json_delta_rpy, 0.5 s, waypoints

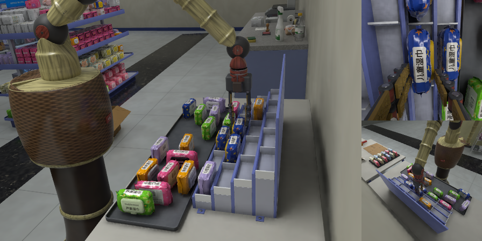R 752 -10 149, 0 0 -100, -99 13 0, 44. Base. Camera 779 -1194 678, -20 89 -40, 98 17 -10

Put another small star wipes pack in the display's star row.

{"arm": {"position": {"x": -1.7, "y": 0.2, "z": -7.3}, "rotation": {"roll": 0.4, "pitch": -0.2, "yaw": 0.0}, "grip": 0.41}, "base": {"forward": -0.1, "left": 0.0, "turn_left": 0.0}}
